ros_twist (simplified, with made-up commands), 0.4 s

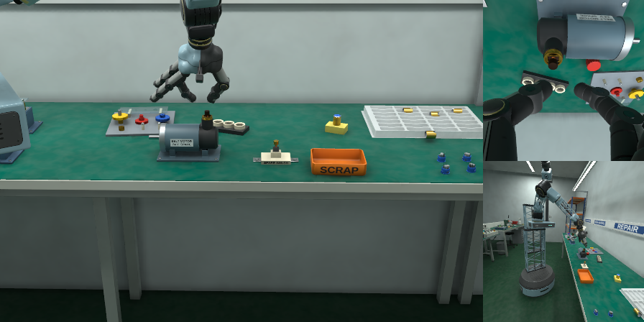R 701 338 169, 17 37 -91, -86 51 5, 28, tips 0 -27 175, 30 123 158, 0 24 178, -30 121 160. Base. Camera 27 -1075 681, 45 79 -41, 87 -49 -1

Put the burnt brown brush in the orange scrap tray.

twist: {linear: {x: 0.014, y: -0.046, z: -0.007}, angular: {x: 0.05, y: 0.00, z: -0.04}}
gripper: {position: 0.030}
thumb: {thumb_x: 0.000, thumb_y: 0.000, thumb_z: 0.000}
index: {index_x: 0.000, index_y: 0.003, index_z: -0.002}
middle: {middle_x: 0.000, middle_y: 0.000, middle_z: 0.000}
ring: {ring_x: 0.000, ring_y: 0.000, ring_z: 0.000}
cmd_vel: {linear: {x: 0.000, y: 0.000}, angular: {z: 0.000}}
